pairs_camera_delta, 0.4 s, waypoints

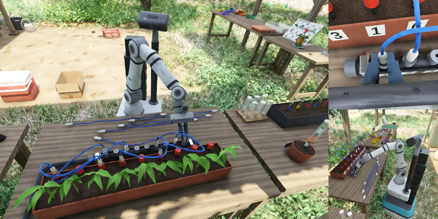R 101 140 854, 11 99 -8, -97 9 -21, 12. Base. Camera 726, 6 -77 -64

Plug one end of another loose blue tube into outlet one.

position x=+1 y=-3 z=-1 rotation rx=-0.1 ry=+0.1 rz=-0.2 grip=+18 | base forward=+1 left=+0 turn_left=+0.1
